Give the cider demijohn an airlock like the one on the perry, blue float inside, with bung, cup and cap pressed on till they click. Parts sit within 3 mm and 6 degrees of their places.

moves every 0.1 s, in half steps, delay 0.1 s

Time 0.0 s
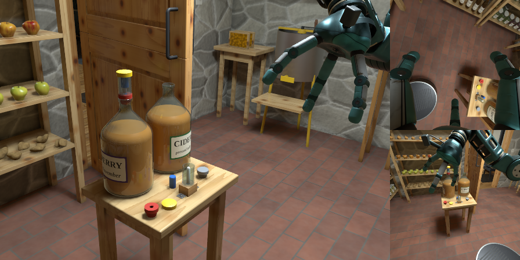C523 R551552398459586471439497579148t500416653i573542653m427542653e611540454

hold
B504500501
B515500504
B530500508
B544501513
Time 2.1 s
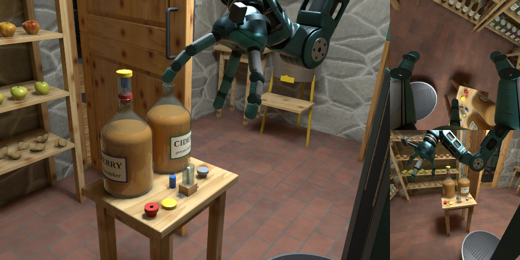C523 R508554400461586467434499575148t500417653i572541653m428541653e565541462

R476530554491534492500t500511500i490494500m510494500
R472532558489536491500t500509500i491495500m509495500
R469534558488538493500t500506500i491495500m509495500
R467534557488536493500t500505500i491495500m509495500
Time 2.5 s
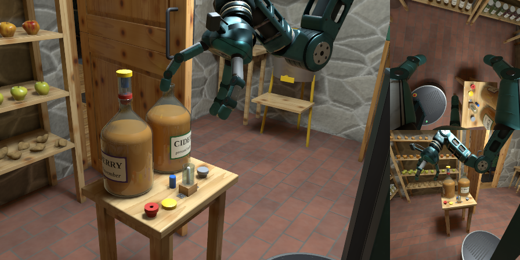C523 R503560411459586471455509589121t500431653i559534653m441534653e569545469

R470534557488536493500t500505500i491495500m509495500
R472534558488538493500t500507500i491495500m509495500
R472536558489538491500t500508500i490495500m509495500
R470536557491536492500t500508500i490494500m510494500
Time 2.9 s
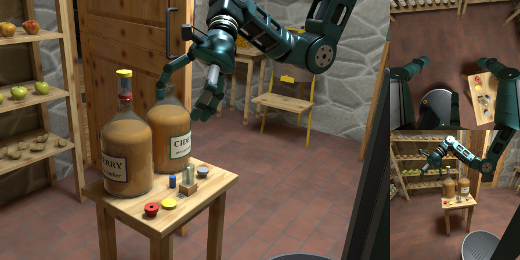C523 R496567423457587475480519596099t500438653i548528653m452528653e574547475

R469536558491536492500t500508500i490494500m510494500
R469536558491538492500t500508500i490494500m510494500
R470536557491538492500t500508500i490494500m510494500
R473536556494538491500t500508500i495497500m505497500
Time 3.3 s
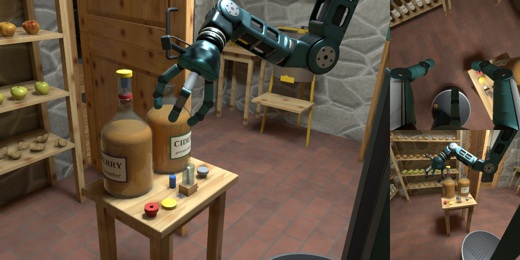C523 R490575435457588480507526596074t500448653i537521653m463521653e577548478

R473534556495538490500t500511500i496498500m504497500
R471534555496538488500t500512500
R471534555496536488500t500509498i486492496m514492496
R471534555497536486500t500502500i499499500m501499500
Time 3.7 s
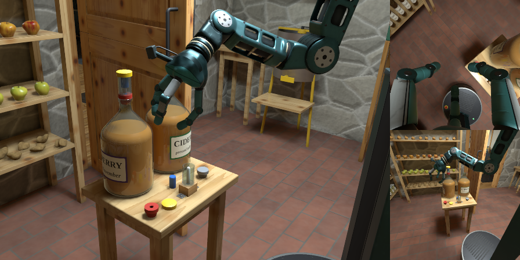C523 R484582446460591488534527590057t500461653i531518652m469518652e577548480

R470536552496536483500t500501500
R470536552497536482500
R471536550498534480500i503502500m497502500
R472534549498532480500t500501500
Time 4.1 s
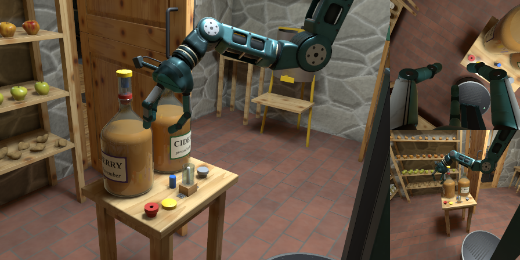C523 R478589457470595494559523577058t500462653i532518653m468518653e571546480

R473534547499532478500
R473534547500532477500
R474532545500530474500
R480530544500530474500
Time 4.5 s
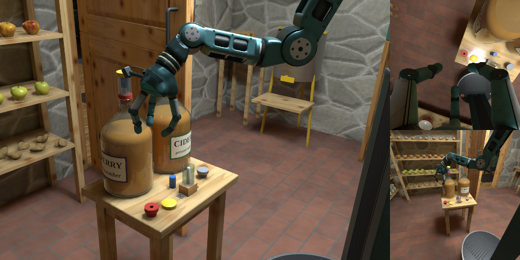C523 R473597467486599498578512562058t500463653i532519652m468519652e561543481

R485532540500528477500
R488534535502524482500
R492524521500514488500
R498510508
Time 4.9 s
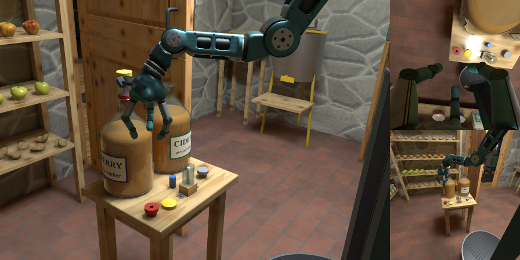C523 R471603474500600499588501548058t500463653i532519652m468519652e552538483

R500502500
R503502499
hold
hold
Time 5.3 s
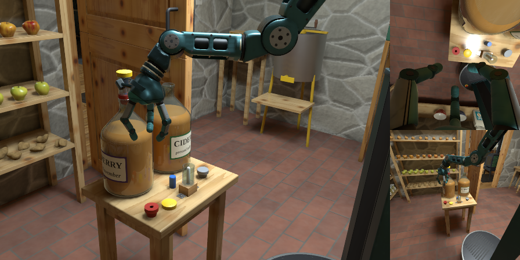C523 R471603474500600499588501548058t500463653i532519652m468519652e552538483

hold
R499504502
R500512500e498510499
R500522500e500524500
R500534500e500538500
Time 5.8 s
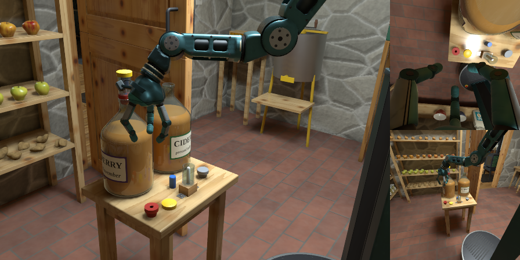C523 R471606474500600499588501548058t500463653i532519652m468519652e552540483

R500546500e500542500
R500556500e498542499
R500550500e498542499
R500544500e498542499
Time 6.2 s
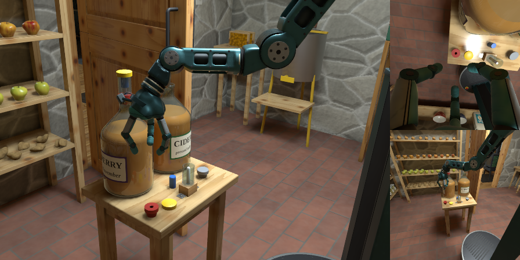C523 R471616474500600499587500548058t500463653i532519652m468519652e552548483

R500540500e500542500
R500540500e500542500
R500542500e500542500
R500540500e500542500
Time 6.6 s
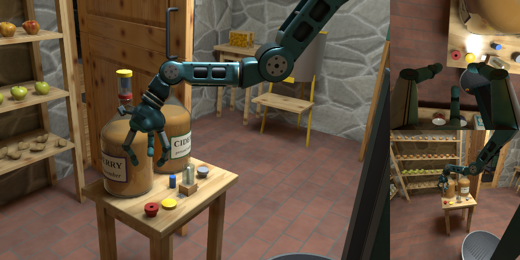C523 R471625474500600499588501548058t500463653i532519652m468519652e552557483

R500542500e500542500
R500544500e500542500
R500542500e500544500
R500542500e500544500
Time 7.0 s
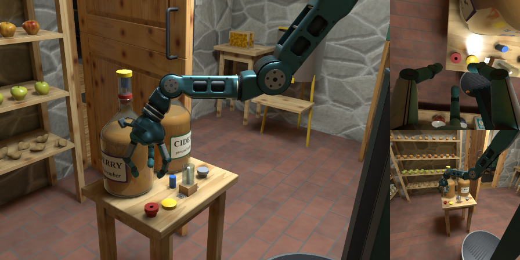C523 R471633474500600499588501548058t500463653i532519652m468519652e552566483

R500542500e500544500
R500542500e500544500
R500542500e500544500
R500542500e500544500
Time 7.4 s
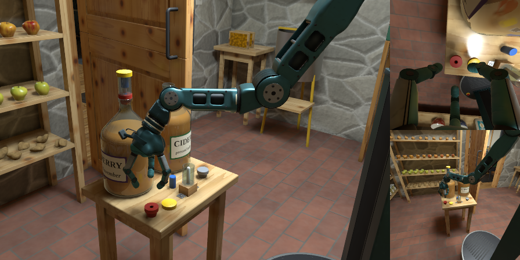C523 R471642474500600499588501548058t500463653i532519652m468519652e552575483

R500540500e500544500
R500530500e503544499
R500518500e503530499
hold
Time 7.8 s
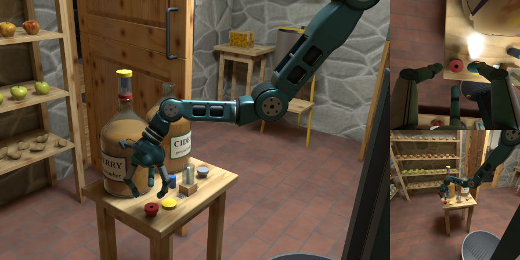C523 R471648474500600499588501548058t500463653i532519652m468519652e552583483

hold
hold
hold
R506524501503500499500t500502500i498499500m502499500
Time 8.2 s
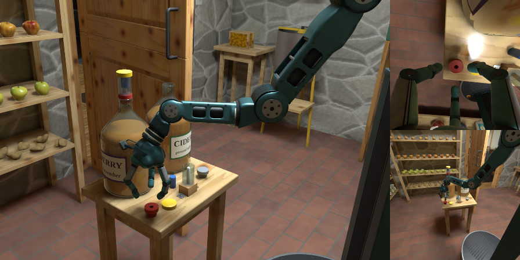C523 R471648474500600499588501548058t500463653i532519652m468519652e552583483

R511546502t500504499i495497499m505497499
R509560501t500516495i480489493m520489493
R503554499t500503499i497498499m503498499
R500536500t500513496i485491494m515491494
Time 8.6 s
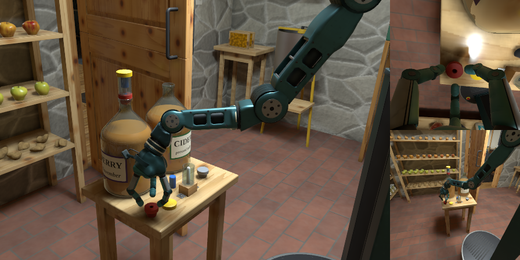C523 R473659474500600500588499548033t500473650i520512649m480512649e551582483

R500516500t500493503i509505504m491505504
Rm491505504
Rt500490503i511507504m488507505
Rt500496501i505503501
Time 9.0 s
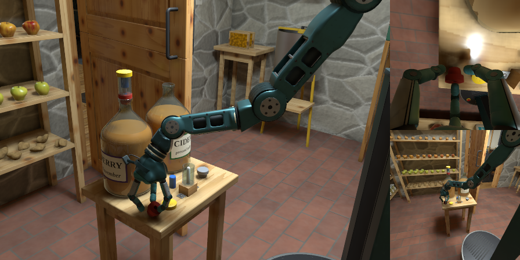C523 R473661474500600500588500548049t500467652i528516652m471517653e551582483

Rt500499500m499501500
R500500500m502499499
hold
hold
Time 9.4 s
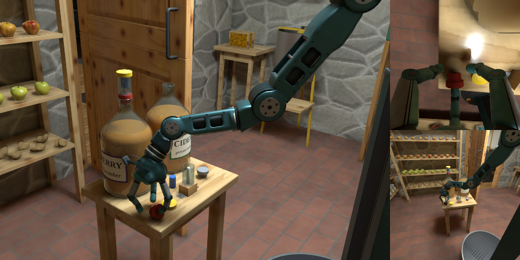C523 R473661474500600500588500548052t500466652i530517653m470517653e551582483

hold
hold
hold
R500482500t500497500i503502500m497501500
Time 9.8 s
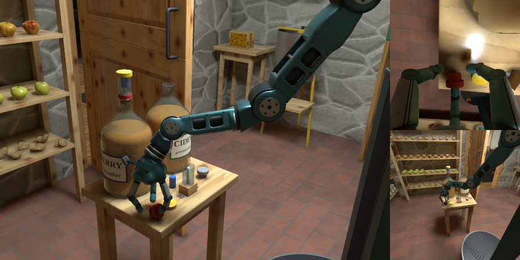C523 R473661474500600500588500548052t500466652i530517653m470517652e551582483

R500464500
R500450500t500497500i502501500
R506446499501496498500
R518454490500486500500
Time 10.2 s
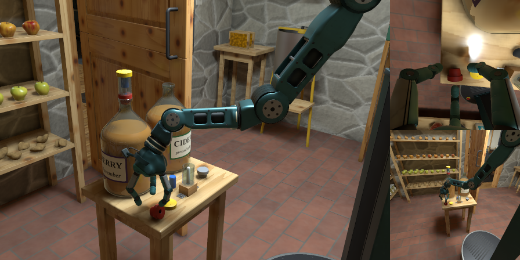C523 R473650474500600501587500550058t500463652i532519653m468519652e553584483

R528470482498478499500
R524488484498484499500
R510496492500492500500
hold
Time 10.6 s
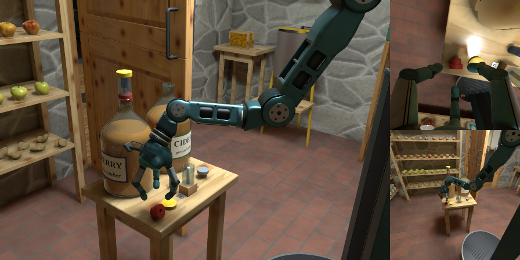C523 R477648471500600500581500558058t500463652i532519653m468519652e557586482

R498504499
hold
R500500500
hold
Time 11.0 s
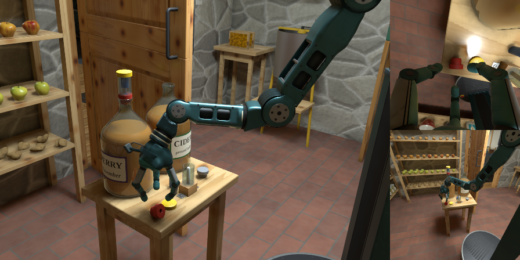C523 R477648471500600500581500558058t500463652i532519653m468519652e557586482

hold
R504502505504490505500t500497500i503501500m498501500
R507502507508480510500t500492500i507504500m493504500
R511502509512474512500t500487500i512507500m488507500
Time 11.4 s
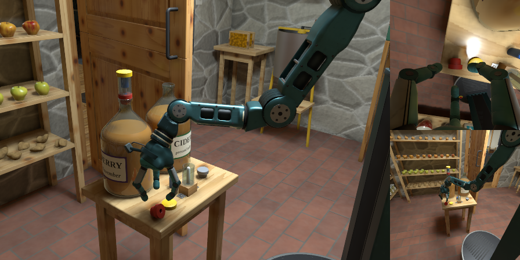C523 R477648472496600503577501564063t500460652i534520653m466520652e559587482

R511500509512472512500t500483500i515509500m485509500
R513502510512472512500t500485500i514508500m486508500
R510502511510472513500t500490500
R510502511510472513500
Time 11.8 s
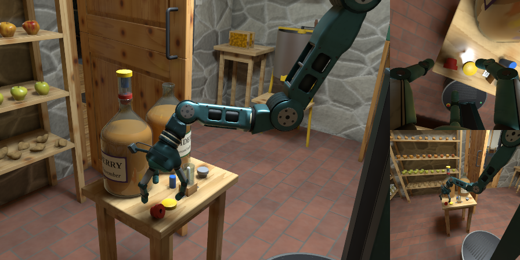C523 R479649474486599509563502578100t500442653i550529653m450529653e564589483

R513502510512472512500
R513504510512474512500
R511508509510478511500
R506506506505486508500
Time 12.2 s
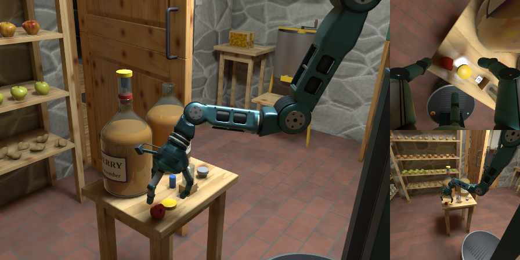C523 R481649476476596513548500588103t500440653i552530653m448530653e570591483

R502506504
hold
hold
R498500499
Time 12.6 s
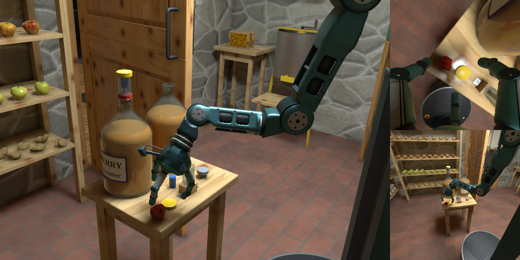C523 R482650477474596513545500589103t500440653i552530653m448530653e571591483

hold
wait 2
Rt500498500i480489500m519489500
Ri484491502m516491502
Ri484491502m515491502
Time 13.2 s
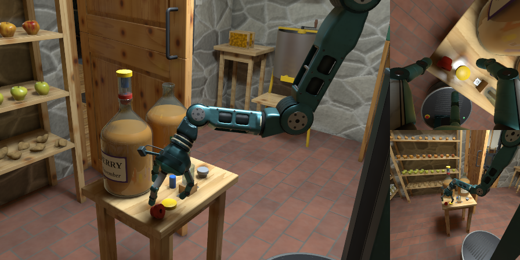C523 R481650477474596513545500589085t500439653i540523653m460523653e570591483

Ri486492501m514492501
Ri484491499m515491499
Ri484491498m516491498
Rm512493498
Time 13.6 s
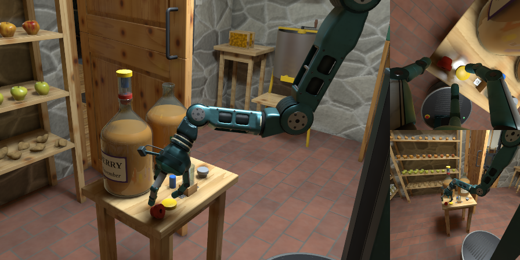C523 R481650477474596513545500589061t500438653i523513654m476514654e570591483

Rm507496499
hold
hold
R501514498502498501500
R501530498
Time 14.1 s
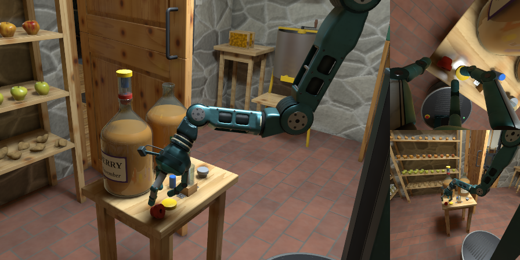C523 R481650477474596513545500589052t500438653i518510653m483510653e570591483

R501540498
R498540499
R500540500
R500536500
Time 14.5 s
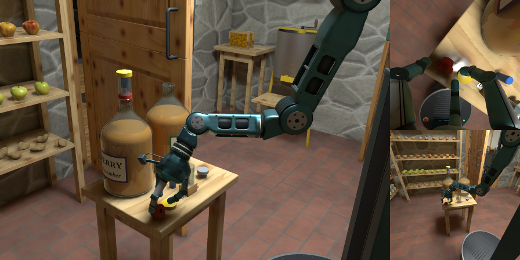C523 R481658477474595514545500589051t500438653i518510653m483510653e569591483

R500522500
R500510500
R500504500
hold
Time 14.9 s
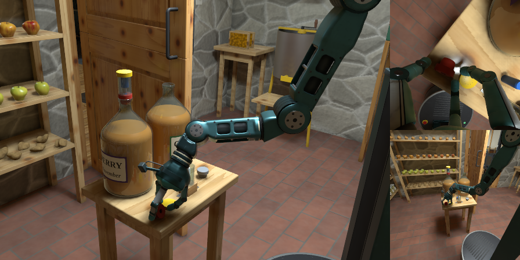C523 R481662476473595514545500589051t500438653i518510653m483510653e569591483

hold
hold
Rt500517500i488493498m511493498
hold
hold
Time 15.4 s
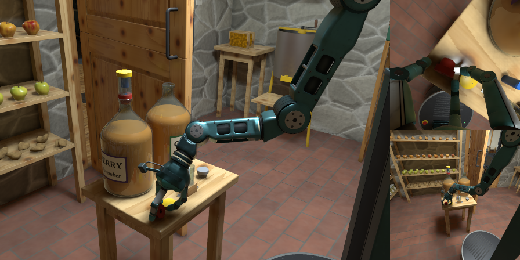C523 R481663476473595514545500589032t500451653i510506652m490506652e569591483

Rt500506499m506497499
Rt500508499i494496498m508495498
Rt500512498i491495497m511494496
Rt500515498i489493496m514492494
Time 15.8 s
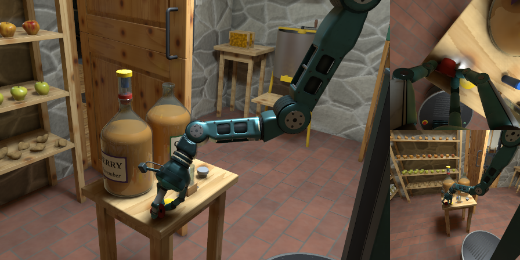C523 R481663476473595514545500589028t500452653i508505652m492505653e569591483

Rt500518497i487493494m515491491
Rt500521496i486492491m516491488
Rt500524495i486492490m514492490
hold
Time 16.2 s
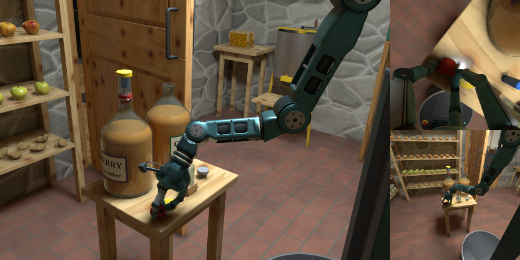C523 R482662477473595514545500589026t500452653i507504653m493504653e569591483

hold
R500480500t500504500i499499498m502499498
R499460502503496499500t500506499i498499497m504498496
R498440511509482501500t500509499i496498496m506497495
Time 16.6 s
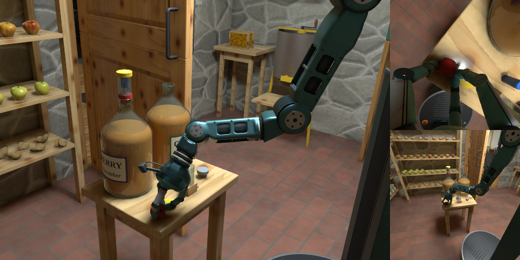C523 R481660476473595513544500590027t500452653i507504652m492505653e569591483

R500434519518466502500t500513498i494497495m508495494
R502436527524456503500t500517497i493496495m510494493
R503446530526454504500t500520495i491495495m511494493
R503454533526452504500
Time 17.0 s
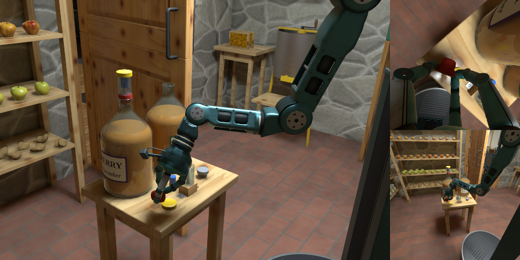C523 R482647481468593518522488597027t500452653i507504651m493504651e570591484

R503458533526452504500
R502462534527452505500t500505500i497498501m503498501
R504466535529454506500t500508500i496497501m505497501
R507468535529454506500t500511500i494496500m507496500
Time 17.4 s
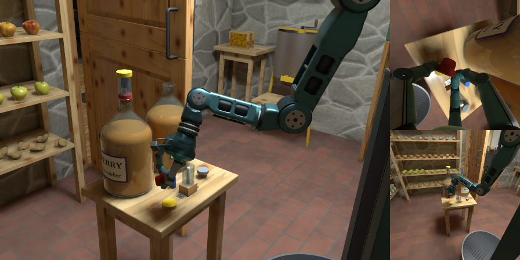C523 R482639488457587522489470595028t500452653i508504652m492505653e570591485

R510468534529454506500t500515498i492495497m509495496
R510470534531456507500t500518497i490494494m511494493
R509470536532456508500t500520495i492495493m508495493
R509470536532458508500
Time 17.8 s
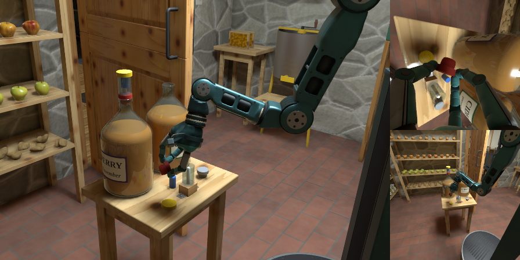C523 R483632495444580524463450578026t500452653i507504654m493504654e573592486

R507468535532458508500
R505466534535458508500t500505499i497498497m504498496
R505462534537460509500t500507499i495497496m506497495
R503458533538460507500t500510498i494496494m508496493
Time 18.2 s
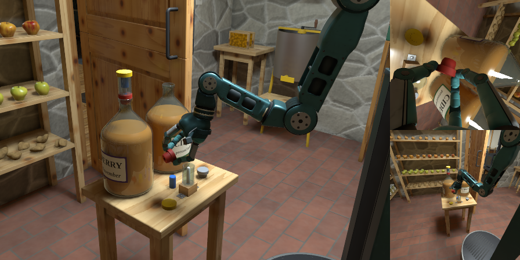C523 R484625502433570523447432550027t500452653i507504652m492504652e576593486

R499454532539462505500t500514497i492495494m509495493
R496448530541464506500t500517496i491495494m511494493
R494444529541464506500t500520495i490494495m512493494
R494438529543464503500
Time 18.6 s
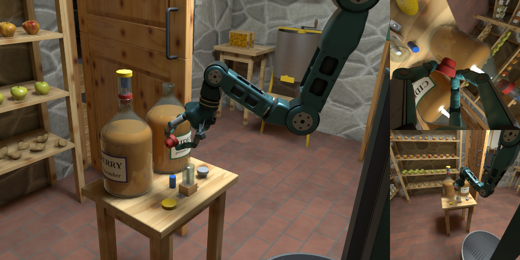C523 R484615508423560521441420514026t500452652i507504650m493504650e577593487

R491432530544466501500
R487428529546468502500t500505500i497499500m503498500
R487426529546468502500t500508501i496498500m504498500
R488424530545470499500t500511501i494497499m506497499
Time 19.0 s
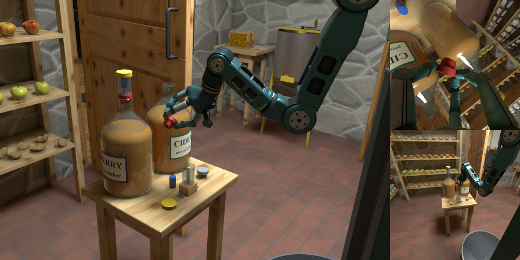C523 R482601515417553519444421475027t500452652i508504652m492504652e573592488

R489422533547470496500t500515499i492496497m508495496
R489426538546470493500t500518497i491495494m510494493
R490430543545470492500t500520495i490494492m510494492
R491436549544470489500
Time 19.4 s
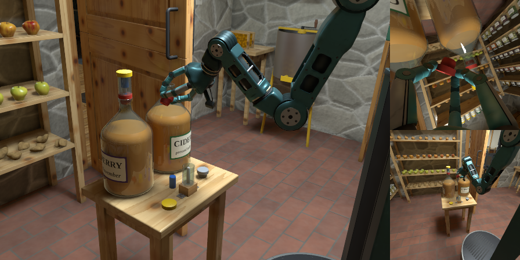C523 R479585522415549517451436440026t500453654i507504653m493504653e567589490

R492444551543468487500
R494454560543468484500t500505498i497498498m503498498
R497462566542468481500t500507497i496498498m504498498
R501474575540470480500t500510496i495497497m506497497
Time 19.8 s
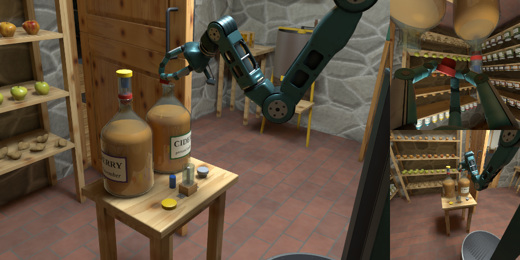C523 R478574533416553513463463415027t500452653i507504652m493504652e560586496

R504486578539470479500t500514496i493496496m508496496
R506506567532476482500t500517496i491495495m509495495
R506522551522484488500t500520497i490494494m511494494
R505522526511492493500
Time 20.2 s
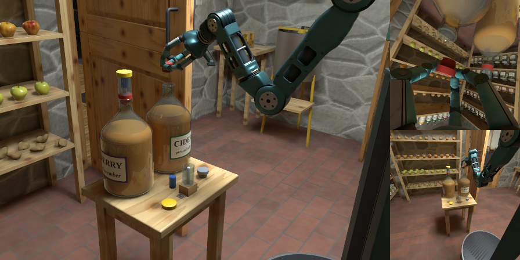C523 R479573547422561511478490403026t500453651i507504652m493504652e560584503

R502512508
Rt500504501i498499499m502499499
Rt500506501i496498498m503498498
R500500500t500509501i494497497m505497497
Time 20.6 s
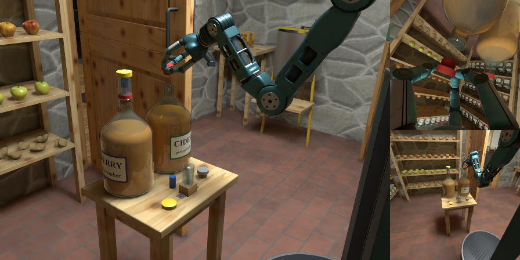C523 R479576550423562512480493402027t500452653i508504652m493504652e561585503

Rt500514500i493496496m507496496
Rt500517498i491495495m508495494
Rt500520495i490494494m509495493
R500502500
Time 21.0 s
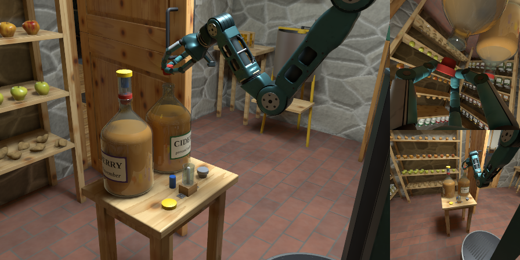C523 R479576550423562512480493402026t500453654i507504652m493504652e561585503

R501516498500500504500
R503528499502500508500t500503498i498499499m502499500
R504536498501500510500t500506498i496498498m504498500
R504532498501500510500t500509497i495497497m505497500
